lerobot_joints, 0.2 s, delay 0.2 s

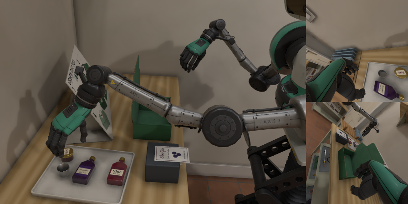R joints 12 38 28 122 78 -98 -48, 421 -330 210, 27 0 -96, 49 86 14, 30, tips 15 25 124, 21 69 125, 4 70 125, -12 70 122, -28 72 109. L joints 77 8 -24 42 2 -86 53, 727 259 182, -1 -9 -100, -71 -70 7, 58, tips 15 -11 124, 21 -84 125, 4 -83 125, -12 -84 122, -28 -86 109. Torso joints 240. Base. Camera 407 831 671, 13 -86 -49, -98 -17 4
{"right_j1.pos": 12.0, "right_j2.pos": 38.4, "right_j3.pos": 28.4, "right_j4.pos": 122.1, "right_j5.pos": 78.1, "right_j6.pos": -97.7, "right_j7.pos": -47.8, "right_grip.pos": 31, "right_thumb_x.pos": 15.0, "right_thumb_y.pos": 24.6, "right_thumb_z.pos": 124.0, "right_index_x.pos": 21.0, "right_index_y.pos": 69.0, "right_index_z.pos": 125.1, "right_middle_x.pos": 4.1, "right_middle_y.pos": 69.6, "right_middle_z.pos": 125.1, "right_ring_x.pos": -12.4, "right_ring_y.pos": 70.2, "right_ring_z.pos": 121.7, "right_little_x.pos": -27.7, "right_little_y.pos": 72.1, "right_little_z.pos": 109.4, "left_j1.pos": 77.4, "left_j2.pos": 8.2, "left_j3.pos": -23.6, "left_j4.pos": 42.1, "left_j5.pos": 1.6, "left_j6.pos": -85.9, "left_j7.pos": 52.5, "left_grip.pos": 60, "left_thumb_x.pos": 14.6, "left_thumb_y.pos": -10.6, "left_thumb_z.pos": 124.3, "left_index_x.pos": 21.0, "left_index_y.pos": -83.6, "left_index_z.pos": 125.5, "left_middle_x.pos": 4.1, "left_middle_y.pos": -83.4, "left_middle_z.pos": 125.3, "left_ring_x.pos": -12.4, "left_ring_y.pos": -83.9, "left_ring_z.pos": 121.6, "left_little_x.pos": -27.5, "left_little_y.pos": -86.1, "left_little_z.pos": 109.0, "t1.pos": 240.4, "forward.pos": 0.0, "left.pos": 0.0, "turn_left.pos": 0.0}

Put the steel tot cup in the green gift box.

{"right_j1.pos": 12.0, "right_j2.pos": 38.4, "right_j3.pos": 28.5, "right_j4.pos": 122.1, "right_j5.pos": 78.2, "right_j6.pos": -97.8, "right_j7.pos": -47.7, "right_grip.pos": 31, "right_thumb_x.pos": 15.1, "right_thumb_y.pos": 24.3, "right_thumb_z.pos": 124.1, "right_index_x.pos": 21.0, "right_index_y.pos": 69.2, "right_index_z.pos": 125.2, "right_middle_x.pos": 4.1, "right_middle_y.pos": 69.8, "right_middle_z.pos": 124.9, "right_ring_x.pos": -12.5, "right_ring_y.pos": 70.1, "right_ring_z.pos": 121.8, "right_little_x.pos": -27.6, "right_little_y.pos": 72.4, "right_little_z.pos": 109.3, "left_j1.pos": 77.3, "left_j2.pos": 8.3, "left_j3.pos": -23.6, "left_j4.pos": 42.5, "left_j5.pos": 1.6, "left_j6.pos": -86.1, "left_j7.pos": 52.5, "left_grip.pos": 60, "left_thumb_x.pos": 14.7, "left_thumb_y.pos": -10.2, "left_thumb_z.pos": 124.3, "left_index_x.pos": 20.9, "left_index_y.pos": -83.7, "left_index_z.pos": 125.5, "left_middle_x.pos": 4.1, "left_middle_y.pos": -83.5, "left_middle_z.pos": 125.4, "left_ring_x.pos": -12.5, "left_ring_y.pos": -84.3, "left_ring_z.pos": 121.6, "left_little_x.pos": -27.0, "left_little_y.pos": -85.9, "left_little_z.pos": 109.7, "t1.pos": 240.4, "forward.pos": 61.5, "left.pos": -85.6, "turn_left.pos": 4.7}
